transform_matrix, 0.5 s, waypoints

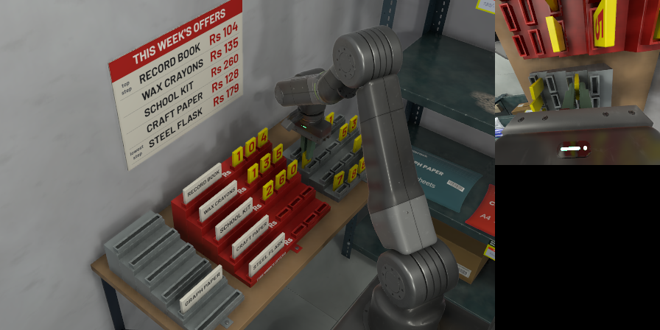R 510 -276 95, 0 0 -100, 100 -6 0, 7. Base. Camera -133 760 1129, 48 -58 -67, -77 -64 0
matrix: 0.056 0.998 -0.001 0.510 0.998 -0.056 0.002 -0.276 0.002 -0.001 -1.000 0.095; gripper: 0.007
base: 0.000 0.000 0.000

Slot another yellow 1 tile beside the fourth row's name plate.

matrix: 0.065 0.998 0.000 0.504 0.998 -0.065 0.002 -0.258 0.002 0.000 -1.000 0.169; gripper: 0.000
base: 0.001 0.000 0.000
